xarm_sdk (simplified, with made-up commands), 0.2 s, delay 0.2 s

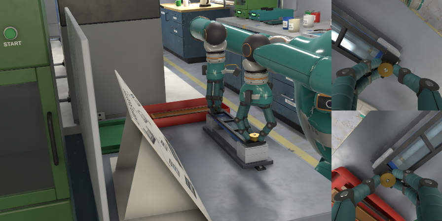R 336 -276 908, 0 1 -100, 85 53 1, 18, tips 0 -18 145, 12 17 146, -12 17 146. L 427 -16 905, 0 0 -100, -23 97 0, 16, tips 0 17 145, 12 -17 146, -12 -16 146. Base. Camera 1182 711 1334, -52 -79 -32, -83 56 -6
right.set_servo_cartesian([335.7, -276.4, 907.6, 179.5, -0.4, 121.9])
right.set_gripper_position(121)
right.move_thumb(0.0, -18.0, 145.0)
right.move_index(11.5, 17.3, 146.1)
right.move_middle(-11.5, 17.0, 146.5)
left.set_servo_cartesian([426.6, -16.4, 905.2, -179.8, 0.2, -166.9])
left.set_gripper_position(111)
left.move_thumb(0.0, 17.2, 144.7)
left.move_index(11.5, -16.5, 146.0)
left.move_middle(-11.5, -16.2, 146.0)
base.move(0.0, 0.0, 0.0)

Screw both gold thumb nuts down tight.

right.set_servo_cartesian([335.9, -276.1, 907.7, 179.6, -0.4, 122.0])
right.set_gripper_position(17)
right.move_thumb(0.0, -7.1, 141.0)
right.move_index(11.5, 9.3, 143.4)
right.move_middle(-11.5, 9.0, 143.6)
left.set_servo_cartesian([426.2, -16.6, 908.5, -179.8, 0.2, -157.8])
left.set_gripper_position(132)
left.move_thumb(0.0, 20.2, 144.8)
left.move_index(11.5, -18.6, 146.3)
left.move_middle(-11.5, -18.2, 146.4)
base.move(-0.2, -0.1, 0.0)
